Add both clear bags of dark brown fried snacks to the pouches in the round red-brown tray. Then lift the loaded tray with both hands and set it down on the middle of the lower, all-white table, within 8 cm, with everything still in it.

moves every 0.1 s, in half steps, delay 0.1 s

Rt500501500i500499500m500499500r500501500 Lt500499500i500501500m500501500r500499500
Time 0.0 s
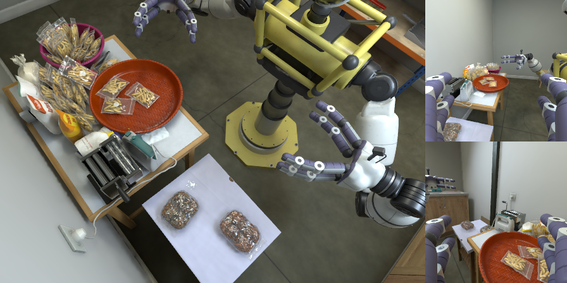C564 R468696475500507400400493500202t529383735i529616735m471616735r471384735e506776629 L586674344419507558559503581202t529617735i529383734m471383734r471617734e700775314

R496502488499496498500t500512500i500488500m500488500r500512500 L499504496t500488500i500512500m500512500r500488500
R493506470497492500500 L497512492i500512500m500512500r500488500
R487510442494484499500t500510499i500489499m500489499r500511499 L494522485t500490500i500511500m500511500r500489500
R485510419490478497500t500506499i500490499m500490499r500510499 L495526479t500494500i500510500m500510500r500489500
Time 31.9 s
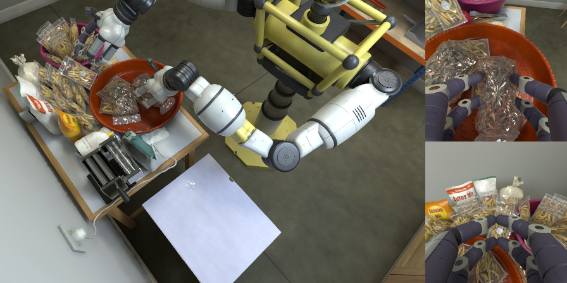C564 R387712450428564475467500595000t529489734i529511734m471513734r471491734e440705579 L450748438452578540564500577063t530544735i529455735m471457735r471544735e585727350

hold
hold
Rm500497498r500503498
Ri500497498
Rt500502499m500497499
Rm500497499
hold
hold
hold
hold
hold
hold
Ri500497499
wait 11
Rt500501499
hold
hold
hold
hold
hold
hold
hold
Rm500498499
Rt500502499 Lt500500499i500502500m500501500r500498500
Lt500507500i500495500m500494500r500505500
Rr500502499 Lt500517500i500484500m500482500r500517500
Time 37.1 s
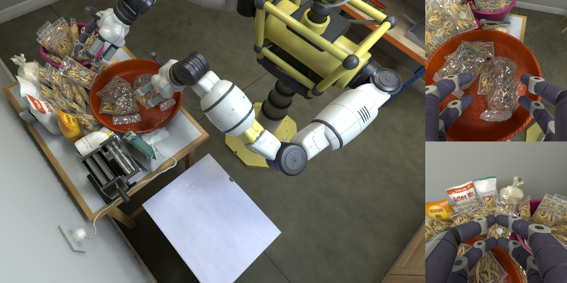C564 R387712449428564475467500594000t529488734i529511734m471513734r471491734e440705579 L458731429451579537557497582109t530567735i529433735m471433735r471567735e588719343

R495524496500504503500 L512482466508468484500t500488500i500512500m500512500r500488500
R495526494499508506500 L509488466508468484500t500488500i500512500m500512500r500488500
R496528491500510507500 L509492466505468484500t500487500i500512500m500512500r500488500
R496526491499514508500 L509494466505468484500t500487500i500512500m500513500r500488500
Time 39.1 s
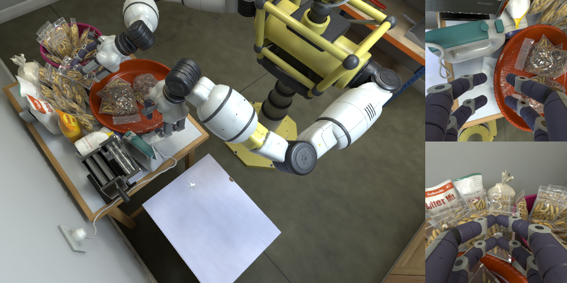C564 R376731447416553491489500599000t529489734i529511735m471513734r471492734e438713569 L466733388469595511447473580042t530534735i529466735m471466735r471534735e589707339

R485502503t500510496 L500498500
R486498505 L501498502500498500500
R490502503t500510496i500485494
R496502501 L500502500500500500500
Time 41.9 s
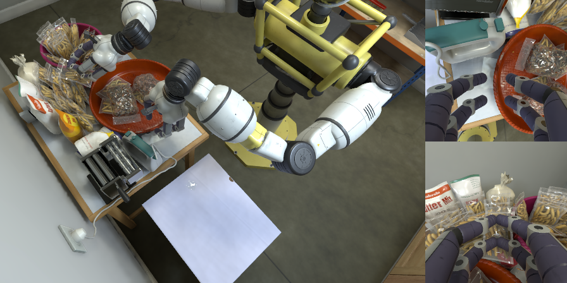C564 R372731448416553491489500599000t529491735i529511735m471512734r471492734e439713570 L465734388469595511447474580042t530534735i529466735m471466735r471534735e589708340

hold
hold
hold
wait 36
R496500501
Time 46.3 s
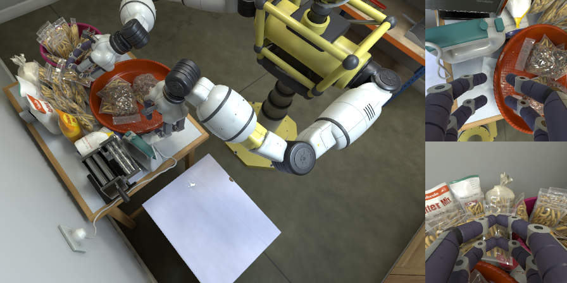C564 R370731448416553491489500599000t529491735i529511735m471512734r471492734e439713571 L465734388469595511447474580042t530534735i529466735m471466735r471534735e589708340

R485500503
R488496501
R494492502
R498486501
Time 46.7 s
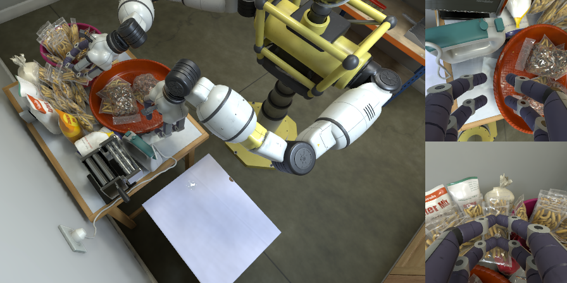C564 R368730449416553491489500599000t529491735i529511735m471512734r471492734e439713571 L465734388469595511447474580042t530534735i529466735m471466735r471534735e589708340

R503480500
R508474497
R512470496
R520468497
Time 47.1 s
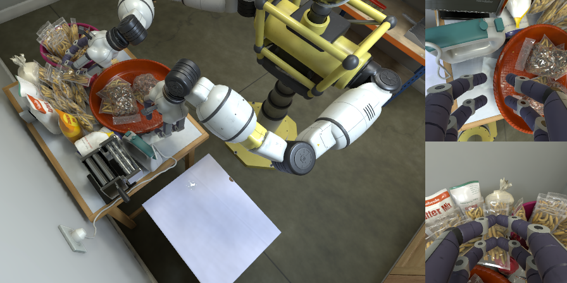C564 R369726448416553491489500599000t529491735i529511735m471512734r471492734e439712571 L465734388469595511447474580042t530534735i529466735m471466735r471534735e589708340

R528466497500502500500
R528468494
R525476494t500507497i500488495m500490496r500509496
R516488495t500502499i500495498m500497499r500502499
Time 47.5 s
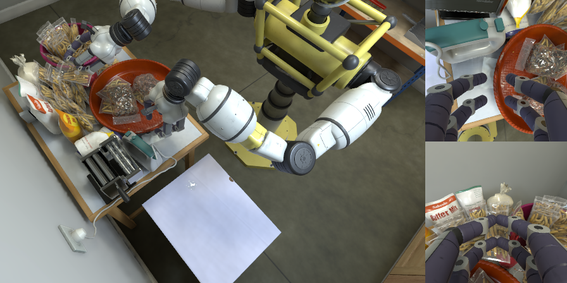C564 R374719448416553491489500599000t529491735i529511735m471512734r471492734e438710568 L465734388469595511446474580042t530534735i529466735m471466735r471534735e589708340

R506496498500500500500m500498499
Ri500496498
Rt500503498r500503498
Rt500502498
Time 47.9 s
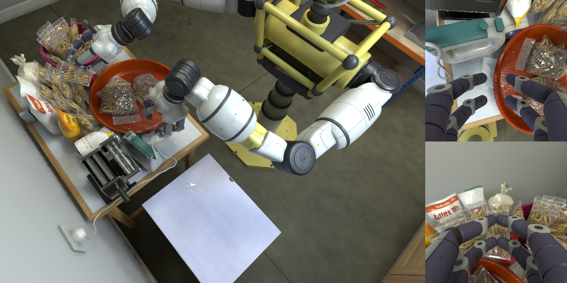C564 R376718447416553491489500599000t529490735i529511735m471513734r471491734e438709567 L465734388469595511447474580042t530534735i529466735m471466735r471534735e589708340

hold
hold
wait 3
Ri500497498
hold
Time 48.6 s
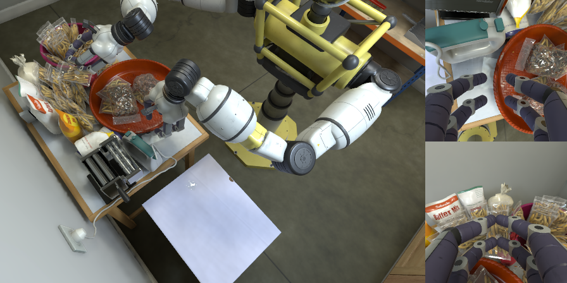C564 R376718447416553491489500599000t529489734i529511735m471513734r471491734e438709567 L465734388469595511447474580042t530534735i529466735m471466735r471534735e589708340

Rt500502499
R506500501t500501499i500498499m500499499r500501499
R521498505t500492500i500507500m500507500r500492500
R540494510500500497500t500481501i500520501m500517501r500480501
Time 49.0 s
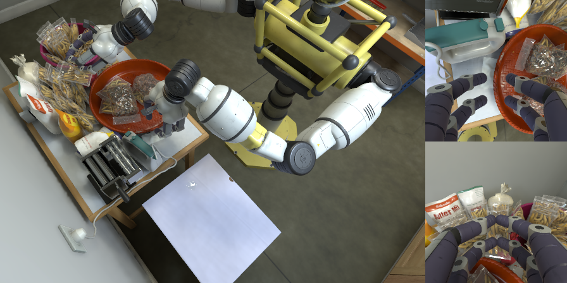C564 R377718447416553491489500599000t529488734i529511734m471513734r471490734e438709567 L465734388469595511447474580042t530534735i529466735m471466735r471534735e589708340

R561492519500498493500t500477501i500524501m500521501r500476501e502486513
R575492527497498485500
R580492538497496475500i500508500
R573494545497494465500t500499500m500502500
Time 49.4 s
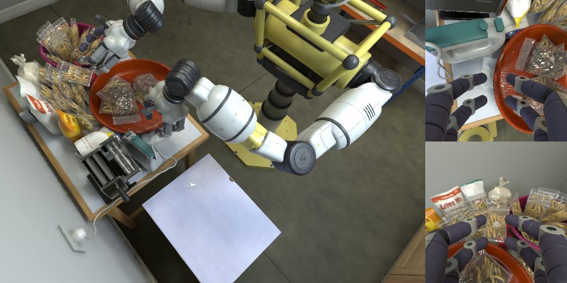C564 R391717452420558488488503599044t529465735i529535735m471534735r471467735e438707570 L465734388469595511447473580042t530534735i529466735m471466735r471534735e589708340

R558496549497492462500
R548500552496492461500t500501500i500499500
R543502555495492459500r500501500
R537504557495492459500m500499500
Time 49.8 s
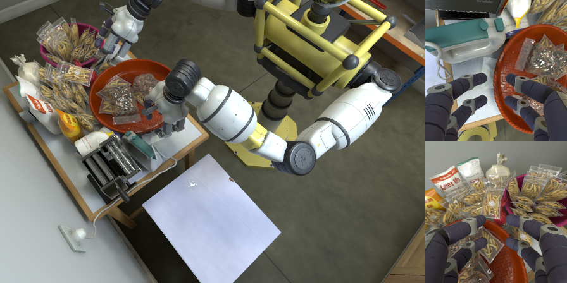C564 R405717464440578480483511598045t529465735i529535735m471535735r471465735e442704585 L465734388469594511447473580042t530534735i529466735m471466735r471534735e589708339

R531506559496492461500t500501500
R528508561494492462500
R526510563494492462500
R526514565494492462500 L500500500
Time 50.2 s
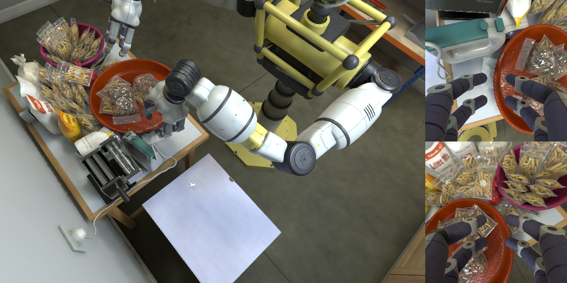C564 R413720476464589474481520596043t529466735i529535735m471534735r471466735e449703601 L465734388469594511447473580042t530534735i529466735m471466735r471534735e589708339

R529520570496494464500
R534532569496494468500
R536546558497496480500
R530556540499498488500
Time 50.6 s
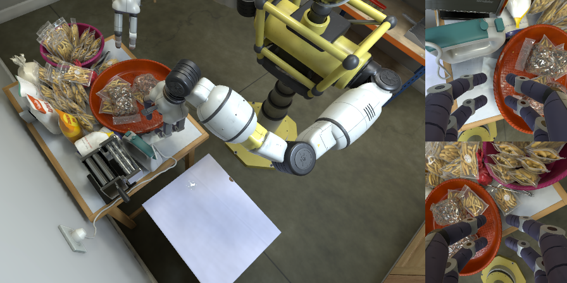C564 R420725488483594470481527595043t529466735i529534735m471534735r471466735e457701613 L465734388469594511447473580042t530534735i529466735m471466735r471534735e589708339

R516550515
R503534498
R499516496
R500504497
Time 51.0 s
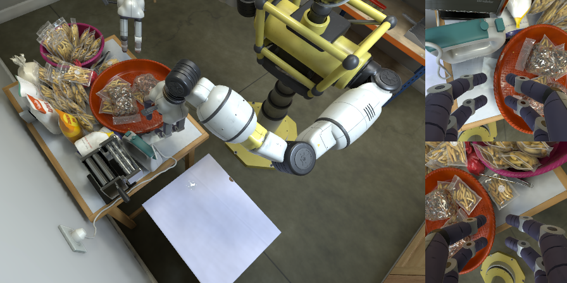C564 R423734491486594470482528594043t529466735i529534735m471534735r471466735e463699623 L465734388469595511447474580042t530534735i529466735m471466735r471534735e589708339

hold
hold
R501516494 L497516502
R502532486 L492532506
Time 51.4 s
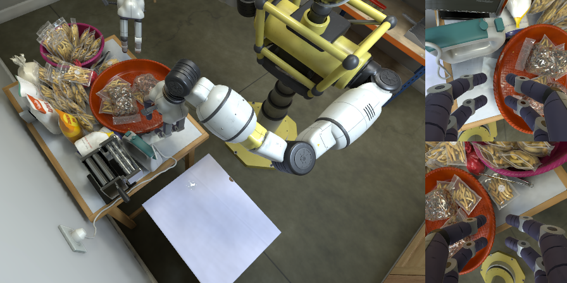C564 R423735491486594470482528594043t529466735i529534735m471534735r471466735e463699622 L465734388469595511447474580042t530534735i529466735m471466735r471534735e589708340

R502554476 L487556509
R501564472 L483566515
R501562474 L483562515
R500552480t500505500i500494500m500494500r500506500 L486550511t500495500i500505500m500505500r500495500
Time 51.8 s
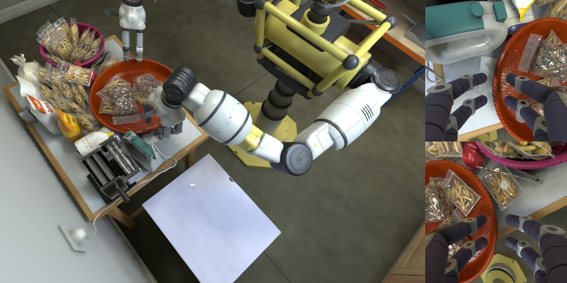C564 R424746486487595470482527595043t529466735i529534735m471534735r471466735e462701621 L462746391470595511446474580042t530534735i529466735m471466735r471534735e588713341

R499536486 L492536509
R498524491t500505500i500493500m500494500r500506500 L495526506t500495500i500505500m500505500r500495500e499522506
R499514496t500505500i500493500m500494500r500506500 L496514505t500495500i500505500m500505500r500495500
Rt500505500i500494500m500494500r500506500 Lt500495500i500505500m500505500r500495500
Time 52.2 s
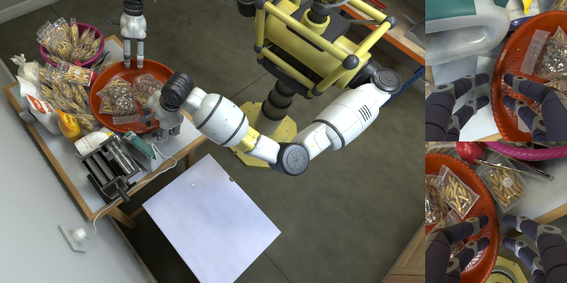C564 R423754483486594470482527594031t529472735i529528735m471528735r471472735e461702620 L460754392470595511446474580031t530528735i529471735m471471735r471528735e588717342

Rt500505500i500493499m500494500r500506500 Lt500495500i500505500m500505500r500495500
R500500500t500505500i500493499m500494500r500506500 L500500500t500495500i500505500m500505500r500495500
Rt500505500i500494500m500494500r500506500 Lt500495500i500505500m500505500r500495500
Rt500505500i500495500m500494500r500506500 Lt500495500i500505500m500505500r500495500
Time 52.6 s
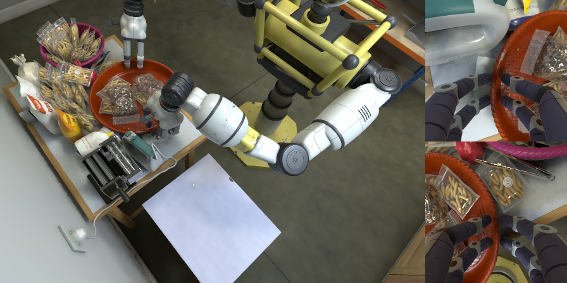C564 R423754483486594470482528594016t529478735i529519734m471520735r471480735e461702620 L460754392469595511446474580018t530522735i529478735m471478735r471522735e588718343

Rt500505500i500495500m500494500r500506500 Lt500495500i500505500m500505500r500495500
Rt500505500i500494500m500494500r500501500 Lt500495500i500505500m500505500r500495500
Rt500499500i500495500m500494500r500500499 Lt500495500i500505500m500505500r500495500
Rt500504498i500495498m500495498r500508497 Lt500495500i500505500m500505500r500495500
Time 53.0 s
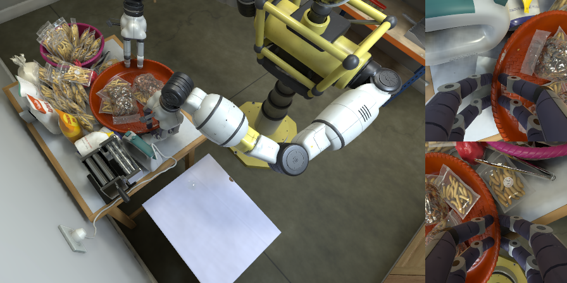C564 R423754483486594470482528594005t529483735i529514735m471512735r471483735e461702620 L460754392469595511447474580006t530515735i529483735m471484735r471516735e588718343

Rt500512495i500484492m500485492r500520492 Lt500500499i500500499m500505500r500495500
Rt500521491i500474486m500475486r500531486 Lt500501499i500500499m500505500r500499500
Rt500522490i500471484m500472485r500533484 Lt500490496i500513495m500511495r500489495
Rt500520491r500531485 Lt500481492i500525489m500521489r500477488
